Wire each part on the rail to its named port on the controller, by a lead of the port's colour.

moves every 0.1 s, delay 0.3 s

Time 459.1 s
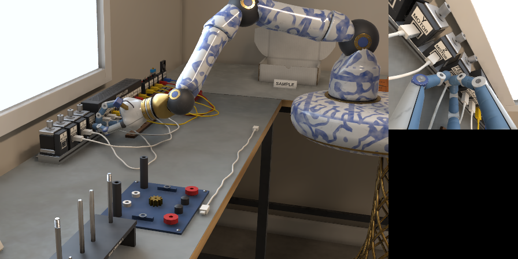C518 R435619626409533526511459590004t500486645i499499638m487509646e535543651

R500499501496500485500
R501499500495500484500
Ri498499499m510483491
R501500499499500496500t501512494i500501500m508484492
R502500499t501513493i498499498m510483490
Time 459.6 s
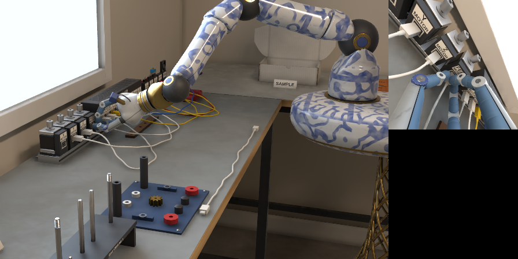C518 R435619626416548524504461592004t500485645i500499638m488508646e536539652

hold
hold
R501500500t500507497i499500500m506493496
Rt500501500i500500501m500500501
Rt500499500i501501501m499500500
Rt500498500i502501501m498500500
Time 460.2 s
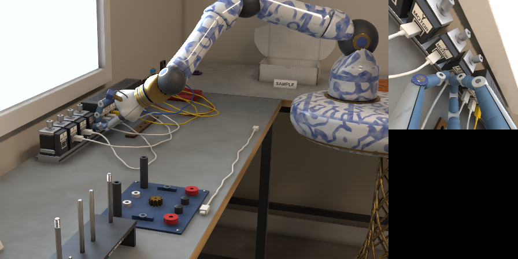C518 R435619626419553524502463593005t500485645i499499637m488508646e537537653

R501500500t500498499i503501500m498500499
R502499500t500497499i503502500m497500499
R503498499
R504497499t500499500i502501500
R507495498t500500501i509505505m498501501
R510492498t500499501i512507506
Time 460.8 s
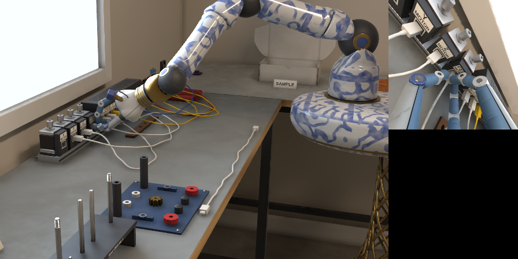C518 R436619626419554523502463593009t500482645i502501638m486510646e537536653

R515489496t500499501i512507506m498500500e505487505
R519488495t500499501i508505504m498500500
R522490494i505503503m499500500
R524494493
R521497494
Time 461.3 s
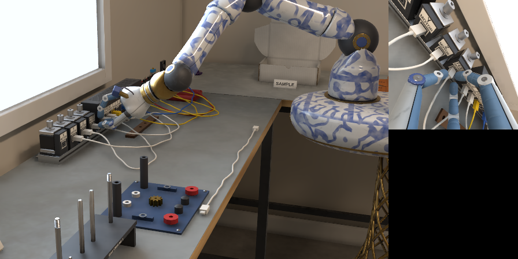C518 R442615624419553523502463593022t500480646i514508644m483511646e539530655

R514498496
R507500498
hold
hold
hold
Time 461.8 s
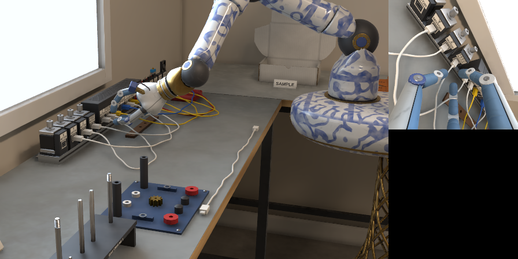C518 R451613622419553523502463593025t500479647i517510646m482511646e541526654

B500502500
B499507500
B497515500
B496524501
B495531501
B494536501
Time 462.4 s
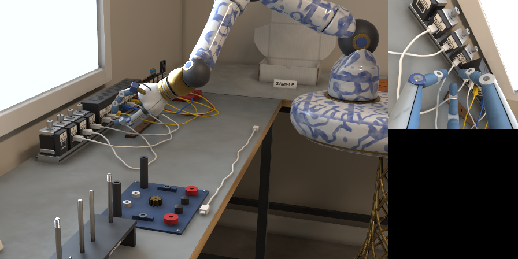C518 R451613621419554523502463593025t500479647i517510646m482511646e541526653

B493541500
B493544500
B493546501
B493545501
B493543501
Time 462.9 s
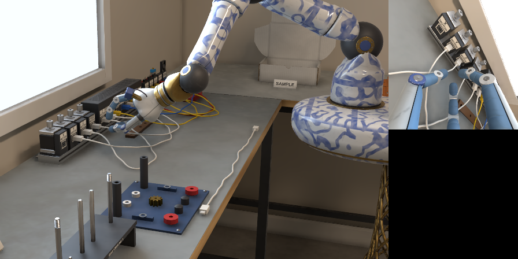C518 R449613604419554523502463593025t500479647i517510646m482511646e539526636

B493539501
B494534501
B496528500
B497521500
B498513500
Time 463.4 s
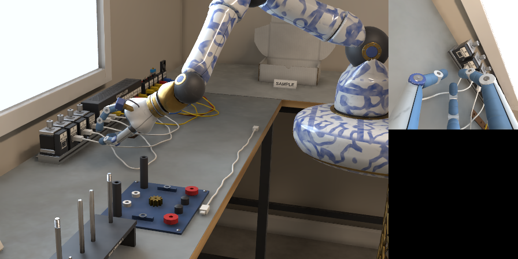C518 R447613580419554523502463593025t500479647i517510646m482511646e536526613

hold
hold
hold
hold
hold
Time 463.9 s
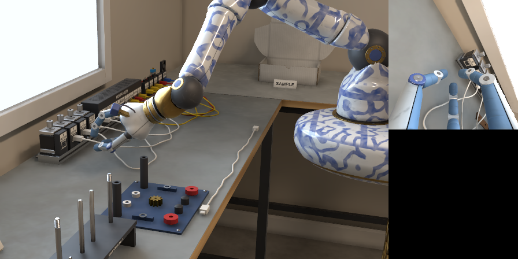C518 R446613570419554523502463593025t500479647i517510646m482511646e535526604

hold
R506499505500503500500
R514499510501506501500
R525498519501511502500
R534498526502515503500
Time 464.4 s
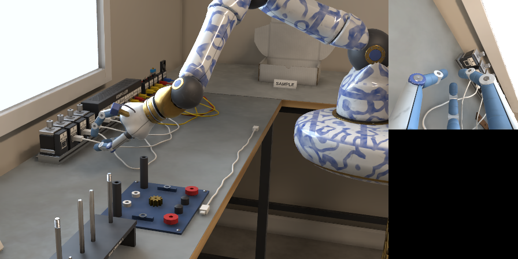C518 R446613571419554523502463593025t500479647i517510646m482511646e535526604

R539498530502518503500
R542498532503520502500
R543498534503521502500
R543498534503521502500e502497501
R543499534502522501500
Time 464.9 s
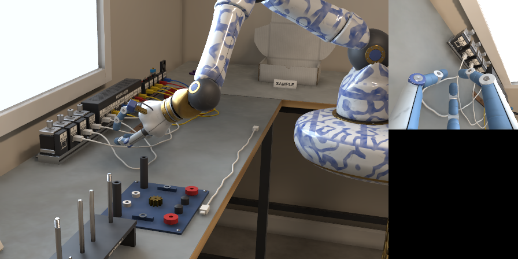C518 R459612581423550540521462590025t500479647i517510646m482511646e537521603

R543499534501522500500
R543499534501521499500
R543499535501521498500
R542500535501522498500
R542500535500522498500e502498514
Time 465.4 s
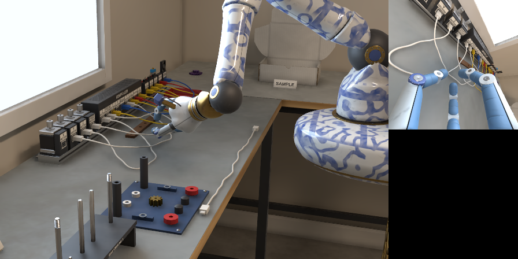C518 R485611600443547568555460573025t500479647i517510646m482511646e540518605

R543500535500522499500e503497517
R543501536500521499500e504496517
R542503535499520498500e505496519
R542506536498520498500e506496522
R543508536497519499500e507497524
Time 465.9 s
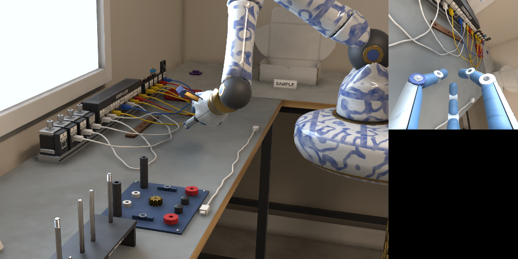C518 R506611617470548582575458552025t500479647i517510646m482511646e541516610

R543510536497518499500
R543511537496518499500
R541512536496518499500
R535514532496517499500
R527515525496515500500e507505526
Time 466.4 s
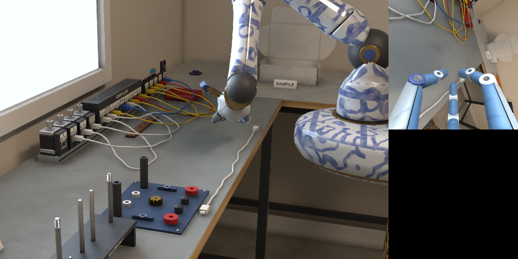C518 R529614635498551586587458526025t500479647i517510646m482511646e545513621

R516514517497512500500
R507511510498508500500
R502506504
hold
hold
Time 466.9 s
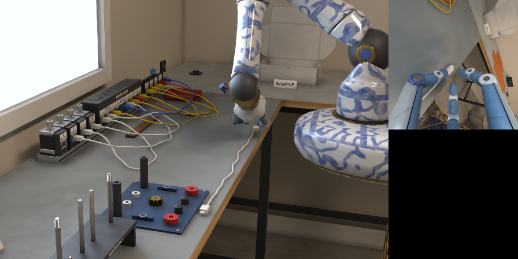C518 R546622649522557580591459504025t500479647i517510646m482511646e549514634

hold
hold
R501501504
R502503509
R503506512
R503508513
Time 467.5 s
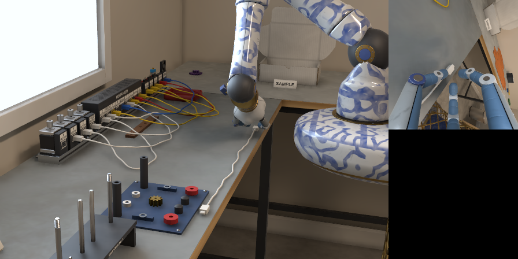C518 R547623651524557578591459502025t500479647i517510646m482511646e549516635

R502510510
R501510506
R500508502500499500500
R501506501
Rt500499500
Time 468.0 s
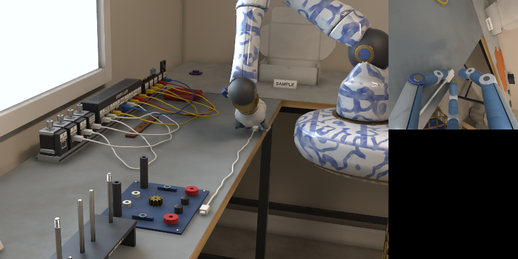C518 R548627656524557578591459502025t500479647i517510646m482511646e549518638

hold
Rt500497501
Rt500496502m498499501
Rt500499502i498499500m500498501
R501503500t500502501i496498500m503497500
Rt500501500i496498499m502497499
R501504501t500504498i492495496m507494496
Rt500506497i489494494m510492494
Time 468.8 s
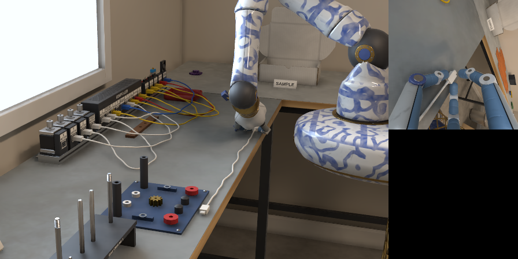C518 R548629656524557579591459502023t500482646i517510647m483511646e548519638

R501503500t500505498
Ri495497498m508492496
R501499500
R501495500m506491496
R501487500
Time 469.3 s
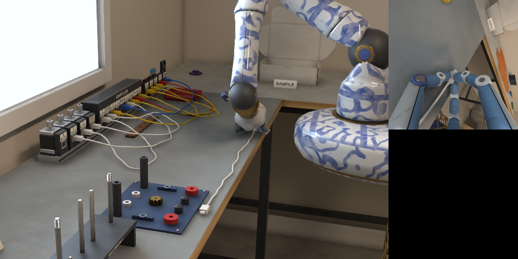C518 R548630656523557579591459502008t500486644i505503641m488511645e547520638

R500480500t500503499i504502502m502493498e513482500
R500477500t500501500i506503503m499495500e515480500
R500480500
R500487500m500496499
Rm502497498
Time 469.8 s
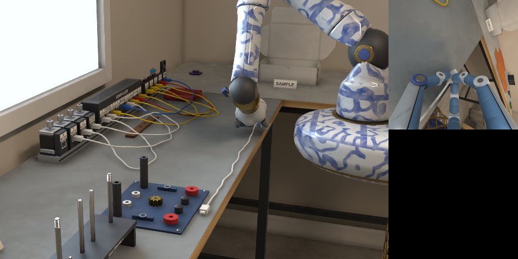C518 R548625656524557579591459502008t500485645i505503642m488510645e551516638

hold
R500500500
Rt500504499i499500500m503497499
hold
R500500501t500505498i498499499m505496498
